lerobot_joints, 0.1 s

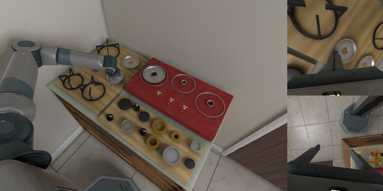R joints 91 75 -67 141 -71 105 -112, 360 -356 297, -1 0 -100, 0 100 0, 128. L joints 60 73 -80 108 56 -78 12, 525 548 28, 15 28 -95, 47 82 32, 5. Torso joints 711. Base. Camera 256 -64 827, 36 43 -83, 77 -64 0
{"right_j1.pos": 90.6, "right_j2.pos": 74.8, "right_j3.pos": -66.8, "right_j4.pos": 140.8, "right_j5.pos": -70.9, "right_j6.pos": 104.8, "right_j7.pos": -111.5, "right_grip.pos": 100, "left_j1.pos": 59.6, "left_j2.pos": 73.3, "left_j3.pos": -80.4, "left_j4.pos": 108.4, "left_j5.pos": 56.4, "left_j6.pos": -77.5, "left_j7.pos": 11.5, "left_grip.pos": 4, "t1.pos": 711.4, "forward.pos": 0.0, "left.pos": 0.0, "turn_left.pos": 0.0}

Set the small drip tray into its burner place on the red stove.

{"right_j1.pos": 90.6, "right_j2.pos": 74.8, "right_j3.pos": -66.8, "right_j4.pos": 140.8, "right_j5.pos": -70.9, "right_j6.pos": 104.7, "right_j7.pos": -111.5, "right_grip.pos": 100, "left_j1.pos": 59.9, "left_j2.pos": 73.4, "left_j3.pos": -80.3, "left_j4.pos": 108.8, "left_j5.pos": 56.3, "left_j6.pos": -78.0, "left_j7.pos": 11.4, "left_grip.pos": 0, "t1.pos": 711.5, "forward.pos": 0.0, "left.pos": 0.0, "turn_left.pos": 0.0}
